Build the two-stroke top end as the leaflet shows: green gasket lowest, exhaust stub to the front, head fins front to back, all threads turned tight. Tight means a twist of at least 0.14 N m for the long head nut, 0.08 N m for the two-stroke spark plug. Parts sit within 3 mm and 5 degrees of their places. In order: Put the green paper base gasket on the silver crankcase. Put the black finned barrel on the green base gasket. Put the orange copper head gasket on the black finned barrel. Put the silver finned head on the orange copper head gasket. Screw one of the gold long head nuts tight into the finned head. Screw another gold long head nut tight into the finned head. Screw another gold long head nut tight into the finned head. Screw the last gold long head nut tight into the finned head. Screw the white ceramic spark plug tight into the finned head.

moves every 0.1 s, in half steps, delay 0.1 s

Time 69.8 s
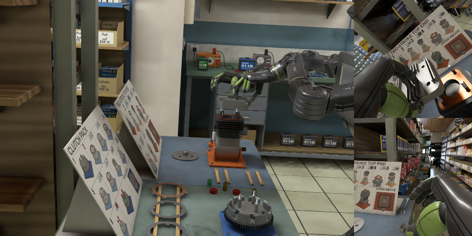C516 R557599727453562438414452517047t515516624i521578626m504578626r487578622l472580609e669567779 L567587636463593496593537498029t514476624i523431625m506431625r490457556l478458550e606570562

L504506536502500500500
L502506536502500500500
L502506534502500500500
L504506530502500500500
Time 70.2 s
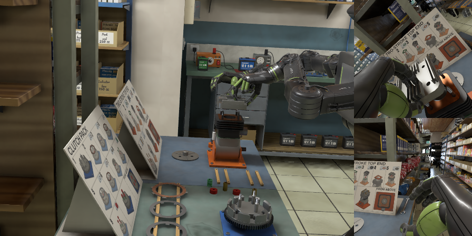C516 R557599727453562438414452517047t515516624i521578626m504578626r487578622l472580609e669567779 L567589643463593497593537498029t514475624i523431625m506431625r490457556l478458550e604571569

L504508520
L504510510502500502500
L502506502
hold
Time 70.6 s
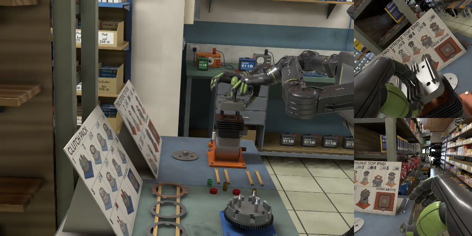C516 R557599727453562438414452517047t515516624i521578626m504578626r487578622l472580609e669567779 L567592648464593498593536499029t514475624i524431625m506431625r490457556l478458550e603573573

hold
hold
L504496498t504469489
L502498498502500500500e500496498
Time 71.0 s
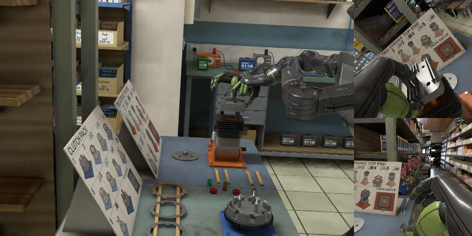C516 R557599727453562438414452517047t515516624i521578626m504578626r487578622l472580609e669567779 L567592648464593498593536499029t514475624i524431625m506431625r490457556l478458550e603573573

L502502498e500496498
L500500496502498500500
L502500496
hold
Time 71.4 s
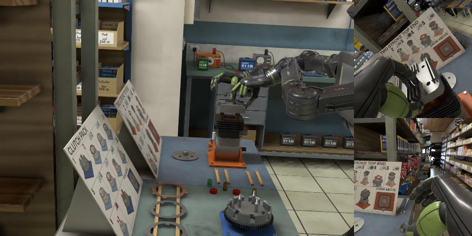C516 R557599727453562438414452517047t515516624i521578626m504578626r487578622l472580609e669567779 L567594648465594499594535500029t514475624i524431625m506431625r490457556l478458550e603573573

L506496496
L506496498
L504498500
hold
